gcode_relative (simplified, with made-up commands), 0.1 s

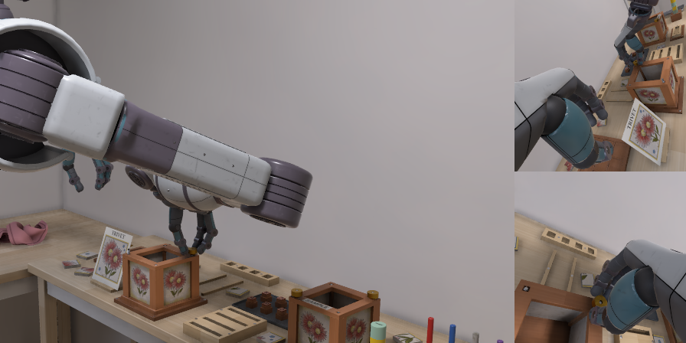R 548 134 153, 3 0 -100, 98 -17 3, 17, tips 22 39 153, 34 75 154, 9 78 155. L 434 474 271, 13 -12 -98, -71 68 -17, 36, tips 22 -30 153, 34 -86 155, 9 -86 154. Base. Camera -369 -1225 652, 63 76 -18, 77 -64 2

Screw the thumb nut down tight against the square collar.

T1 G91 G1 X-0.5 Y-0.4 Z-0.6 A0.0 B0.0 C2.7 S16.7
T1 M100 (index) 0.3 1.2 0.1
T1 M100 (middle) 0.0 1.2 0.2
T2 G91 G1 X0.0 Y0.0 Z0.0 A0.0 B0.0 C0.0 S36.4
